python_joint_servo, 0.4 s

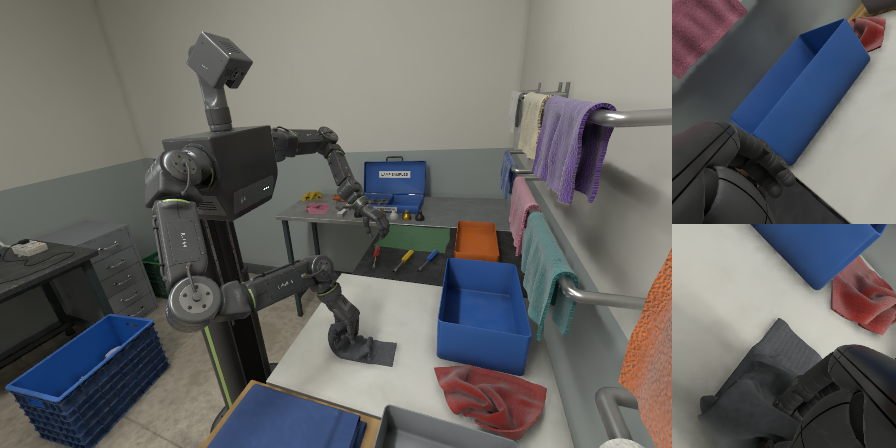R joints 32 37 -71 107 20 -75 67, 418 -107 861, -22 -1 -98, 98 2 -22, 9, tips 13 26 105, 18 48 106, 4 47 105, -11 43 102, -24 74 92. L joints 71 83 -112 128 6 -31 74, 408 271 972, 16 -6 -99, -93 34 -17, 36, tips 13 -15 105, 18 -64 105, 4 -64 105, -11 -64 102, -23 -65 92. Torso joints 857. Base. Camera 701 -718 1447, -38 84 -38, 92 38 -9
right.servo_j([0.567, 0.641, -1.234, 1.873, 0.347, -1.314, 1.177])
right.gripper.move(0.009)
right.move_thumb(0.013, 0.026, 0.105)
right.move_index(0.018, 0.048, 0.106)
right.move_middle(0.004, 0.047, 0.105)
right.move_ring(-0.011, 0.043, 0.102)
right.move_little(-0.024, 0.074, 0.092)
left.servo_j([1.231, 1.443, -1.949, 2.242, 0.106, -0.539, 1.297])
left.gripper.move(0.036)
left.move_thumb(0.013, -0.015, 0.105)
left.move_index(0.018, -0.064, 0.105)
left.move_middle(0.004, -0.064, 0.105)
left.move_ring(-0.011, -0.064, 0.102)
left.move_little(-0.023, -0.065, 0.092)
torso.move(0.857)
base.move(0.000, 0.000, 0.000)

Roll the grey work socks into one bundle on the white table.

right.servo_j([0.763, 0.560, -1.307, 1.622, 0.733, -1.318, 1.023])
right.gripper.move(0.000)
right.move_thumb(0.015, 0.046, 0.098)
right.move_index(0.017, 0.035, 0.101)
right.move_middle(0.004, 0.042, 0.103)
right.move_ring(-0.010, 0.040, 0.101)
right.move_little(-0.023, 0.075, 0.091)
left.servo_j([1.229, 1.442, -1.949, 2.241, 0.102, -0.538, 1.301])
left.move_thumb(0.013, -0.014, 0.104)
left.move_index(0.018, -0.064, 0.106)
left.move_middle(0.003, -0.064, 0.105)
left.move_little(-0.023, -0.066, 0.092)
